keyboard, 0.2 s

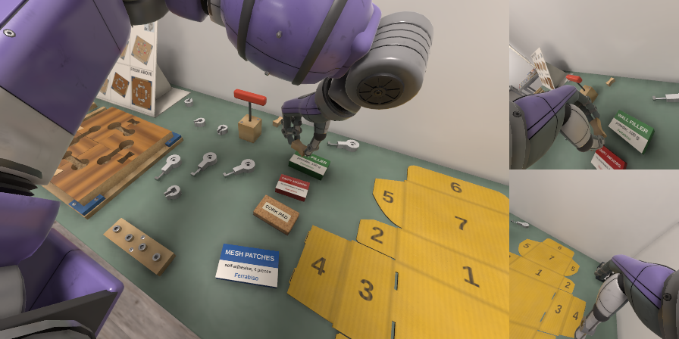R 448 96 -125, 0 100 0, 61 0 79, 96, tips 15 -12 123, 21 106 124, 4 106 125, -13 107 122. L 98 276 315, 0 100 1, 52 0 -86, 31, tips 14 -21 124, 24 -68 125, 6 -67 126, -10 -43 56. Base. Head 28 49. Camera 379, 0 76 66, 100 0 0

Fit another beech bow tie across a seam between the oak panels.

L> a53 f1 w5 e8 x15
